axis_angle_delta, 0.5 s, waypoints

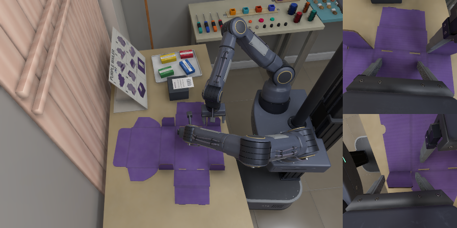R 393 1 846, -10 0 -99, 99 0 -10, 85. L 510 48 818, 0 -55 -83, -100 0 0, 99. Base. Camera 525 707 1928, 7 -57 -82, -100 -4 -5

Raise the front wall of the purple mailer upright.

right position: 1.9 0.1 1.9; rotation: 0.00 -1.00 -0.01 1.7
left position: -0.1 0.1 -1.3; rotation: 0.99 0.02 0.17 0.6; gripper: 9.9
base: 0.0 0.0 0.0
